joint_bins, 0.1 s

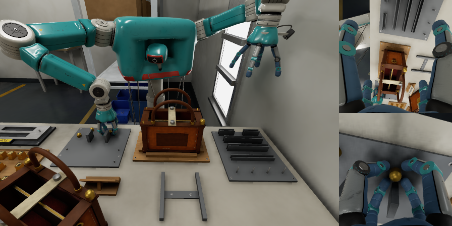R joints 67 76 -102 130 63 -58 41, 295 -322 841, 0 -1 -100, 82 57 -1, 29, tips 0 -21 123, 21 0 123, 0 21 123, -21 0 123. L joints 105 43 -83 67 -71 94 78, 548 173 1160, 0 0 -100, 84 54 0, 126, tips 0 72 124, 73 0 123, 0 -73 124, -73 0 123. Torso joints 496. Base. Camera 928 -299 1306, -78 34 -53, 39 92 3

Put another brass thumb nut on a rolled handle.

128 128 128 128 128 128 128 43 128 129 128 126 128 128 128 127 128 129 128 128 128 128 128 128 128 128 128 255 128 128 128 128 128 128 128 128 128 128 128 128 128 128 128 128
